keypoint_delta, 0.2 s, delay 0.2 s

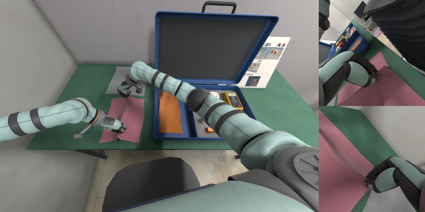R -176 498 379, 0 100 0, -100 0 1, 0, tips 13 34 103, 18 45 105, 4 47 103. L -175 500 168, 0 100 -1, -100 0 0, 0, tips 13 -35 102, 17 -46 104, 4 -45 104. Base. Head -12 49. Camera 1324, 3 85 53, 100 -3 0

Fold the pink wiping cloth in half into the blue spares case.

R500490500t501513495i499490496m500498499 L500490500500501499500501499t501491496i500507498m500502499 B500500500
